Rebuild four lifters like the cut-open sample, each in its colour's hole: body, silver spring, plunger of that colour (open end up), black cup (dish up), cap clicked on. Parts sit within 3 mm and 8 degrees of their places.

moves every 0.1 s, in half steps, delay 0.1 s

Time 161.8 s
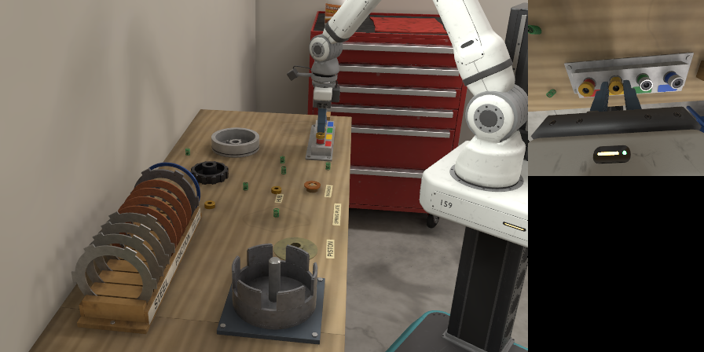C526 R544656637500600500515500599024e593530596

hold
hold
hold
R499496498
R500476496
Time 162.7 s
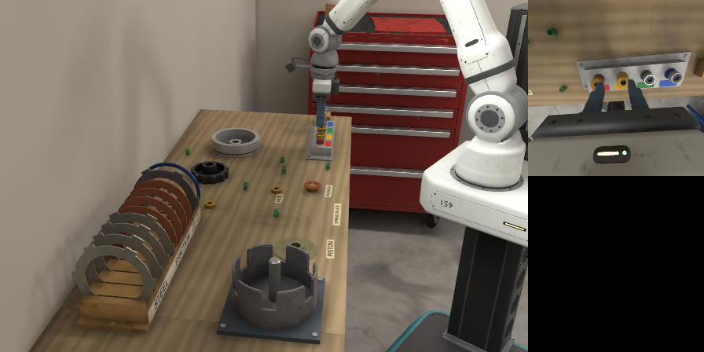C526 R541649632500600500515500599039e595527592

R450494399
R451500401
R451500401
R451500401
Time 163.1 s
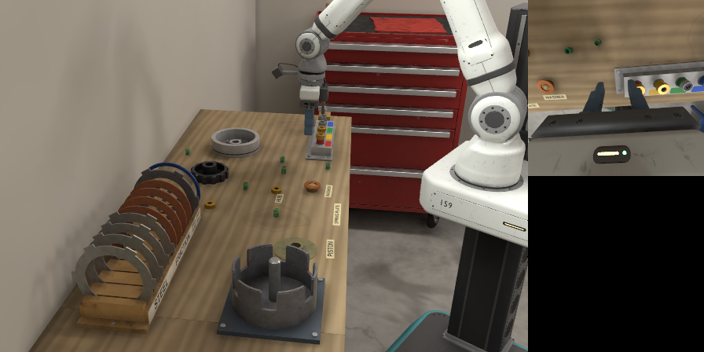C526 R532648612500600501515499599039e593525583

R451500401
R451500401
R451500401
R451502401
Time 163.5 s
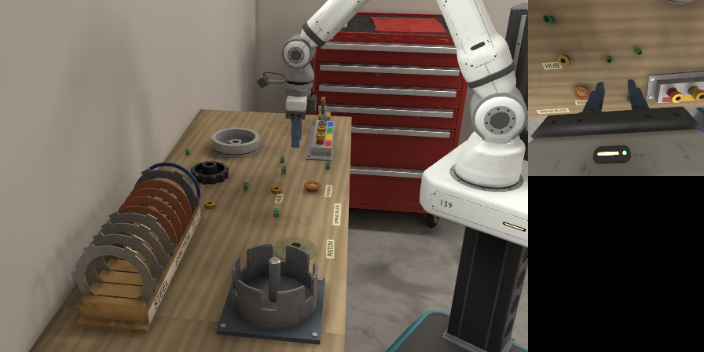C526 R522648592500600501515499599039e589526575

R452508403
R455526408498500501500
R459546419
R472558445
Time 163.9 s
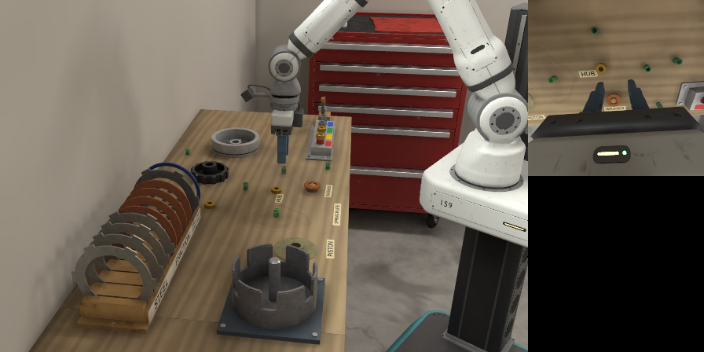C526 R513651573500600501515499599039e583529568

R485558471
R497536490
hold
R500500500
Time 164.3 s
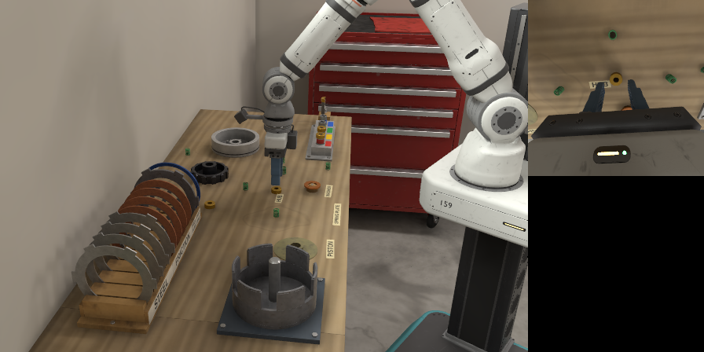C526 R510660568500600500515500599039e574534565

hold
hold
R499518503
R499536503
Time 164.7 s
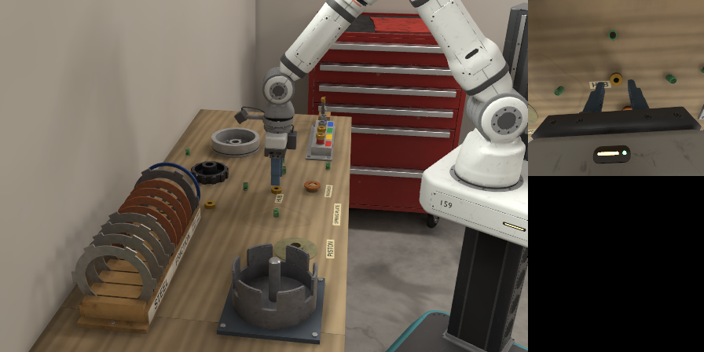C526 R510660568500600500515500599039e574534565

R498542501
R500530500
R502514499
hold
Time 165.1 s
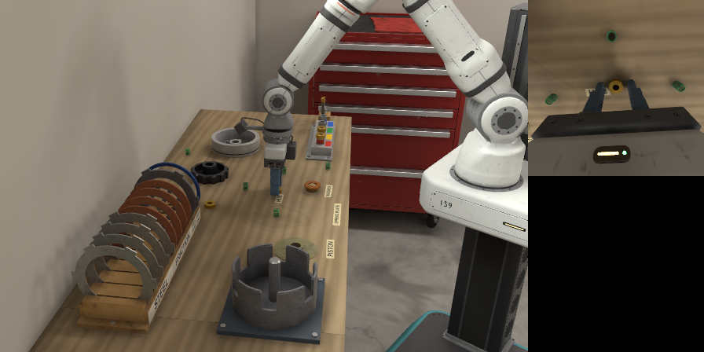C526 R510667568500600500515500599039e570537565

hold
hold
R500498500500500500461
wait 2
R500500500
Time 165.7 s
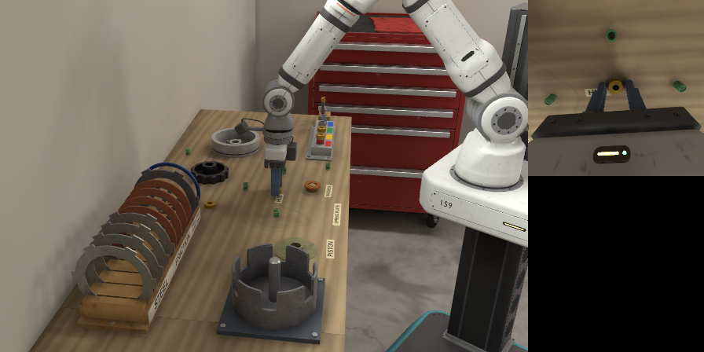C526 R510668568500600500515500599028e570537565

hold
hold
R500486500
R500462500
